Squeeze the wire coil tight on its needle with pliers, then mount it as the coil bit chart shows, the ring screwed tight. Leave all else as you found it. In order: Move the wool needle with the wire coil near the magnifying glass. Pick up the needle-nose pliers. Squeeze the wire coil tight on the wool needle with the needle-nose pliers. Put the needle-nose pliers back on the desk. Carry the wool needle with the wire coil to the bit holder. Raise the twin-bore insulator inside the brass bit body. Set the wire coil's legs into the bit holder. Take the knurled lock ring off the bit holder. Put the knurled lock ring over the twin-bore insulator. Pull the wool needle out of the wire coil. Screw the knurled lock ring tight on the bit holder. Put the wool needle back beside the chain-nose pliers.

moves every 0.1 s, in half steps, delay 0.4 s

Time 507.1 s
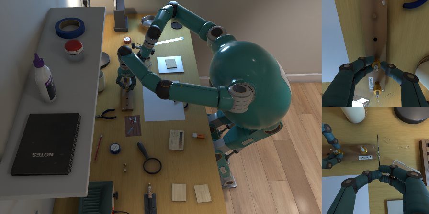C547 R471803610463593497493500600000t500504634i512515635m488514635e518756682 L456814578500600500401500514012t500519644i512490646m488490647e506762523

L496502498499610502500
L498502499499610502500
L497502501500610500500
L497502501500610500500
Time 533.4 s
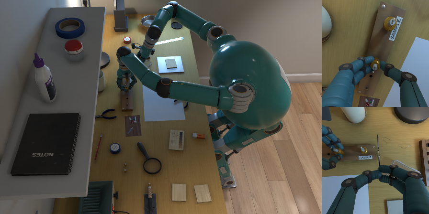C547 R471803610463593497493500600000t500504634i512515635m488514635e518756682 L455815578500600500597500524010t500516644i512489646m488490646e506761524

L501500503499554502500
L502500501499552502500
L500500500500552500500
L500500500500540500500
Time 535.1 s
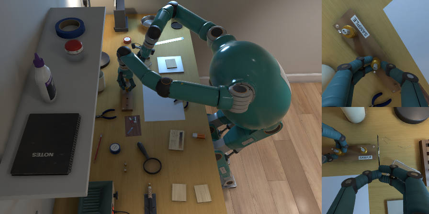C547 R471803610463593497493500600000t500504634i512515635m488514635e518756682 L455815579500600500580500441017t500520645i512486647m488487646e506761524

L498500499501400498500
L498498499500392500500
L501498498500390500500
L501500498500388500500e501508494
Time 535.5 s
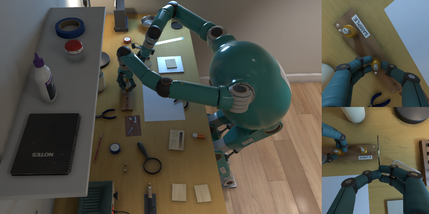C547 R471803610463593497493500600000t500504634i512515635m488514635e518756682 L455815579500600500585500447019t500521644i512485646m488486646e506761524

L499502497500388500500
L501502498500390500500
L501500498500390500500
L501500498501390498500
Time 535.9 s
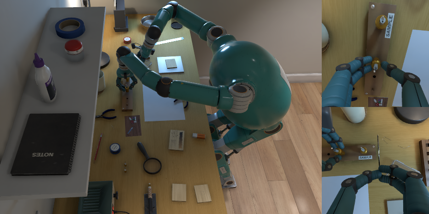C547 R471803610463593497493500600000t500504634i512515635m488514635e518756682 L455815578500600500598500521019t500521644i512485646m488486646e506761524

L501500498501388498500
L504500497500388500500
L503500499500388500500
L503500499500390500500t500499500
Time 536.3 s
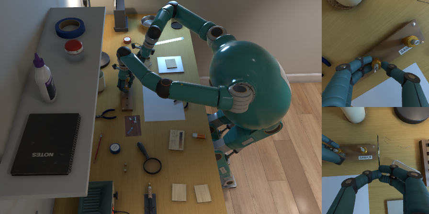C547 R471803610463593497493500600000t500504634i512515635m488514635e518756682 L455815578500600500552500586019t500521644i512485646m488486646e506762524

L502500501500418500500
L500500500500460500500
hold
hold
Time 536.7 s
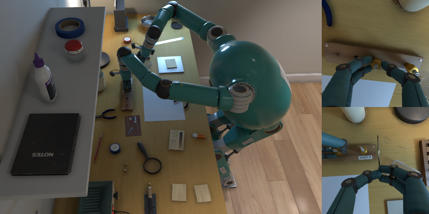C547 R471803610463593497493500600000t500504634i512515635m488514635e518756682 L455815578500600500473500596019t500521644i512485646m488486646e506762523

Lt500502501m500499501
Lt500498501i500504500m500503501
Lt500497501
Lm500505500
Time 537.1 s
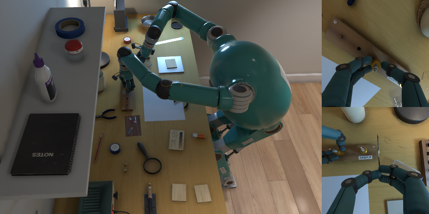C547 R471803610463593497493500600000t500504634i512515635m488514635e518756682 L455815578500600500439500579019t500521644i512485646m488486646e506762523

Lt500501500i500504500m500503500
Lt500502500i500504501m500500499
Li500504500
Li500505500
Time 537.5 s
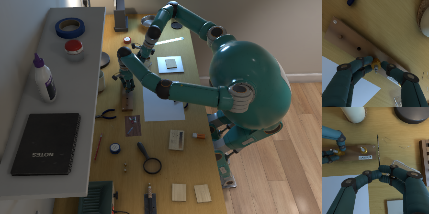C547 R471803610463593497493500600000t500504634i512515635m488514635e518756682 L455815578500600500439500579016t500521645i512487646m488487647e506762523

Lt500493498i500504498m500505499
Lt500485495i500509496m500511497
Lt500484494i500510495m500512496
L500500500500514500500t500483493i500512494m500513494
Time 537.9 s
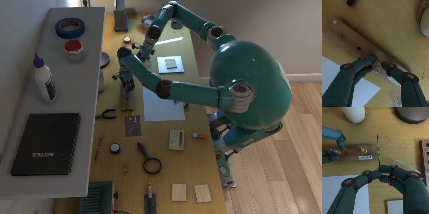C547 R471803610463593497493500600000t500504634i512515635m488514635e518756682 L455815578500600500439500579016t500522646i512490647m488488646e506762523

L500500500500534500500t500481492i500514493m500516493
L500498500500548500500t500480491i500515492m500517492
L500498500500550500500i500514493
L498498499500550500500
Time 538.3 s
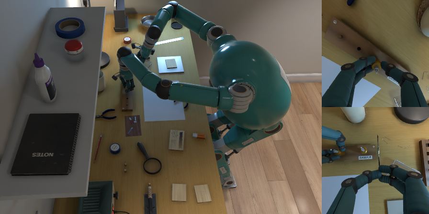C547 R471803610463593497493500600000t500504634i512515635m488514635e518756682 L455815578500600500439500579011t500519645i512493646m488489646e506762523

L498498499500552500500
L500500500500552500500
L499500502499552502500
L499500502499552502500
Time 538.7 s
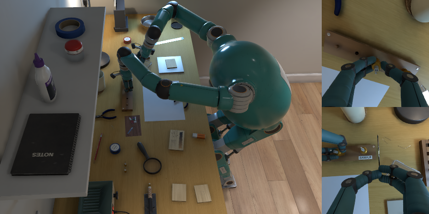C547 R471803610463593497493500600000t500504634i512515635m488514635e518756682 L455815578500600500466500594010t500519645i512494645m488490646e506762523

L500500500500552500500
L500500500500550500500
L498500499500552500500
L497500501500552500500
